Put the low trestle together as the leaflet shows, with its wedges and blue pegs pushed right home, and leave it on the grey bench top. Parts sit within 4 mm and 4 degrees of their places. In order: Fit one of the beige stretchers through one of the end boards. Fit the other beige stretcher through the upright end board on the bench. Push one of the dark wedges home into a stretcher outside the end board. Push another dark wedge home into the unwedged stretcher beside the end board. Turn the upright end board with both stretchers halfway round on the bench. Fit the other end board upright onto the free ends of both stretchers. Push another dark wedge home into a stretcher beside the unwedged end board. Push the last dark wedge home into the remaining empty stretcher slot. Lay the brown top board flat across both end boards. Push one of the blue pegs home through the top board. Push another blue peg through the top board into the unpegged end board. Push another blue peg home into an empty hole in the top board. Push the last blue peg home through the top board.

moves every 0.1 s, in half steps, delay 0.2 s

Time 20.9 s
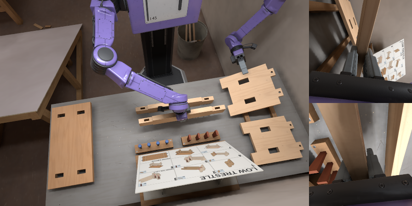C567 R526737327517599502484500599028e446649355 L613727384518510402448416481018e636645446

L447468483499504452500e499518498
L445472482499504452500e498522491
R500496500 L443474480501504452500e496524484
L443476480501504451500e495526480
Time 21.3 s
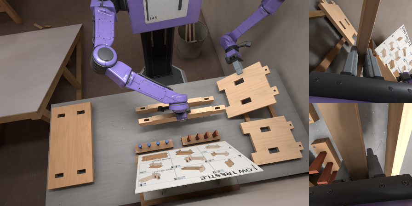C567 R526737327517599502484500599028e446649355 L604723381519507402427434481018e636648445

L442478477501504451500e492530471
L441482479501504451500e492532471
L439486479501504452500e490536468
L439490479503504453500e487540471
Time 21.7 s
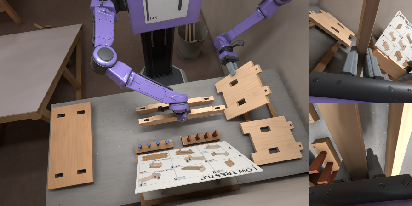C567 R526737327517599502484500599028e446649355 L596720378519504402413455481018e635651443

L439494479502504455500e486542469
L443500480504504457500e483542470
L452510484502502463500e485542473
L464520488501502473500e485542481
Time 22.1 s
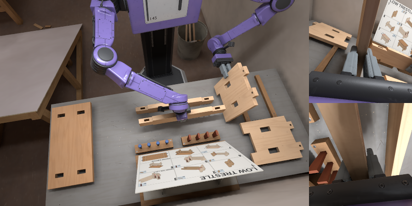C567 R526737327517599502484500599028e446649355 L585718374518501402403484482018e633659436

L479526494500502484500e486538490
L490526499e490530499
L496518501e493522504
L499510502e495516505
